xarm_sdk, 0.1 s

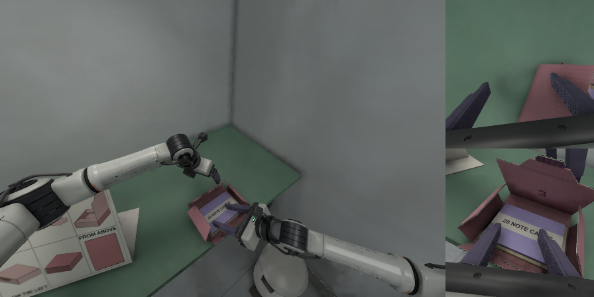R 421 1 33, 47 69 -55, 83 -56 0, 70. L 563 77 86, 37 -15 -92, -39 -92 0, 115. Base. Head 0 40. Camera 154 0 583, 77 0 -64, 0 -100 0
right.set_servo_cartesian([421.1, 0.9, 32.9, 179.8, -56.8, 55.9])
right.set_gripper_position(464)
left.set_servo_cartesian([562.6, 76.6, 86.3, -179.7, -23.7, -23.0])
left.set_gripper_position(760)
base.move(0.0, 0.0, 0.0)
head.move(0.0, 40.1)

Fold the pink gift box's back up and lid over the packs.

right.set_servo_cartesian([420.1, -1.8, 23.5, 180.1, -55.2, 55.4])
left.set_servo_cartesian([569.1, 90.0, 65.5, -178.8, -22.1, -32.4])
base.move(0.1, 0.0, 0.0)
